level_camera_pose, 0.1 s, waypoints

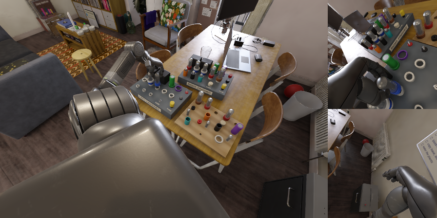R 597 115 32, 0 100 0, 85 0 53, 96, tips 15 -12 123, 21 106 124, 4 106 125, -13 107 122, -28 104 102. L -45 536 632, 1 100 0, -85 0 -53, 23, tips 15 -29 124, 24 -67 125, 6 -66 125, -10 -43 56, -22 -42 51. Base. Head 58 54. Camera 1451, 0 82 58, 100 0 0
R649529258500600500585500553096t500500500i500500500m500500500r500500500l500500500 L489634408501600500415500447023t500500500i500500500m500500500r500500500l500500500 B500500500 E500500

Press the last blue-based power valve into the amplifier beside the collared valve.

R650529258500600500585500553096 L488635408500600500415500447007t502476491i498514496m500512495r500501501l501501501 E498499
